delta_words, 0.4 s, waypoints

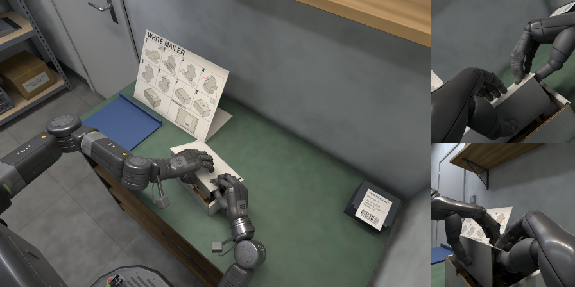R -1 724 383, -57 40 72, 28 -73 63, 2, tips 14 36 124, 21 51 125, 4 54 122, -13 55 121, -28 53 110. L -43 738 421, 35 91 20, -80 41 -45, 51, tips 15 -13 125, 21 -79 125, 4 -79 125, -12 -80 122, -27 -81 109. Base. Camera 862, 0 81 59, 100 0 0

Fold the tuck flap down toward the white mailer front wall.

R left 3 down 15 near 4 ccw 1 tipright 4 close 2t508535483i499493497m501487493r501495498l498498499 L left 3 down 5 near 1 tipaway 0 close 16t500492499m500500500r500500500l500500500 B500500500
